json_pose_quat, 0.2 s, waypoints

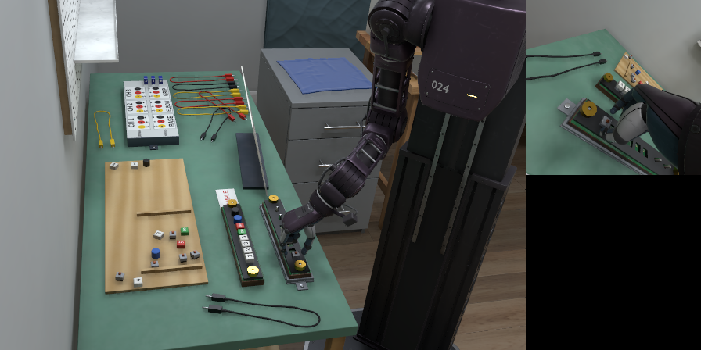R 298 -212 47, 0 0 -100, 67 -74 0, 17, tips 13 19 105, 12 61 106, 5 36 62, -9 34 54, -18 33 48. Base. Camera 1223 226 896, -73 -42 -54, -54 84 7
{"arm": {"position": [0.298, -0.212, 0.047], "rotation": [0.001, -0.932, -0.362, 0.000], "gripper": 0.017, "thumb": [0.013, 0.019, 0.105], "index": [0.012, 0.061, 0.106], "middle": [0.005, 0.036, 0.062], "ring": [-0.009, 0.034, 0.054], "little": [-0.018, 0.033, 0.048]}, "base": [0.000, 0.000, 0.000]}

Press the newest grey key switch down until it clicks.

{"arm": {"position": [0.306, -0.219, 0.056], "rotation": [0.001, -0.932, -0.361, 0.000], "thumb": [0.013, 0.018, 0.105]}}
